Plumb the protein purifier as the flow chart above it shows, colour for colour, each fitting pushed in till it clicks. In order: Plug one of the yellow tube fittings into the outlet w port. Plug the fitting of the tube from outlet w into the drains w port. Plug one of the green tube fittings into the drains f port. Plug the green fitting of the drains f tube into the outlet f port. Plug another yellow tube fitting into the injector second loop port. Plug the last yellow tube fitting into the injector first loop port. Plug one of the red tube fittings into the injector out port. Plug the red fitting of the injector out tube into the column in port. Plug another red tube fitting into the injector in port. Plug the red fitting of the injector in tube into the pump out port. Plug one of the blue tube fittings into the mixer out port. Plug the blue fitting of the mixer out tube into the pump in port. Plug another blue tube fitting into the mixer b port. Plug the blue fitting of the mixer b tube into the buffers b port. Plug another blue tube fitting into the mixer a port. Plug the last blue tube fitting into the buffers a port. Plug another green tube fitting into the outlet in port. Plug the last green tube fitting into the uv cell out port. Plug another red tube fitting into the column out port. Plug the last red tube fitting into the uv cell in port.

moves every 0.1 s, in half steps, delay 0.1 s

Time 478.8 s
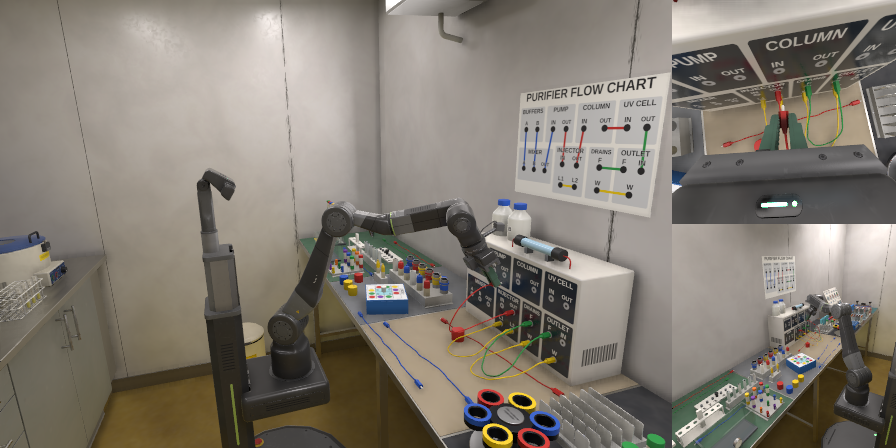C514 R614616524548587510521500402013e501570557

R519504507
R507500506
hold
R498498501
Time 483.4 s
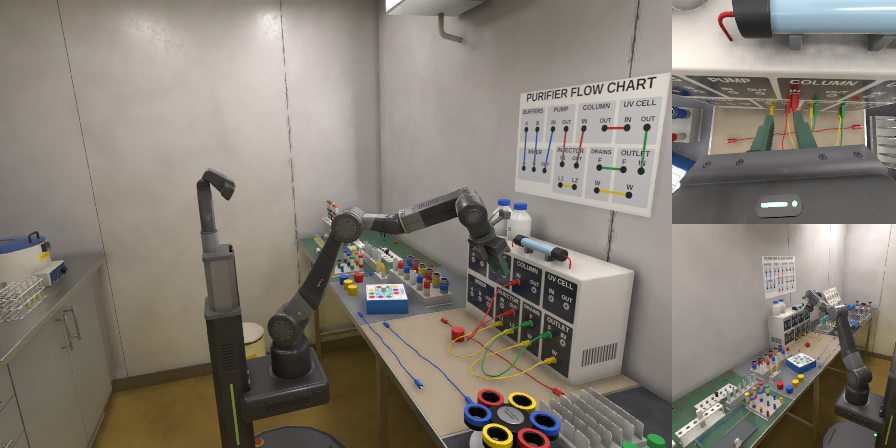C514 R616608531546586522544499410029e505572556

R459504559500444500500
R458506561499442502500
R458512561499442502500
R460522562499444502500
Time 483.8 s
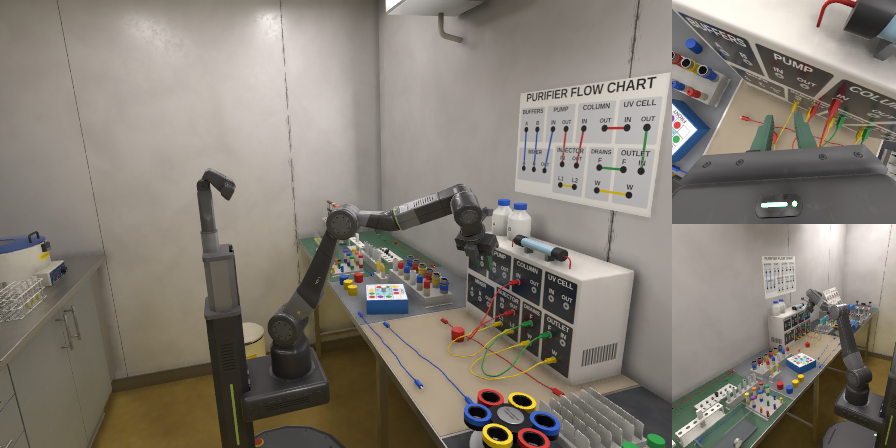C514 R609609542535586537574499432029e503571557

R458532561500444500500
R458542561500444500500
R458550561499442502500
R460554562499442502500
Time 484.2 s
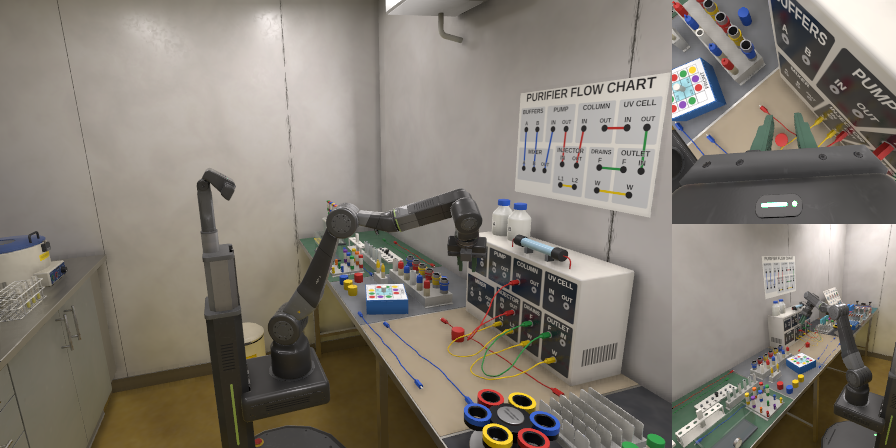C514 R600616555516587547595499468029e503571560

R461558558500446500500
R462560554500450500500
R469566543500460500500
R479574531500470500500
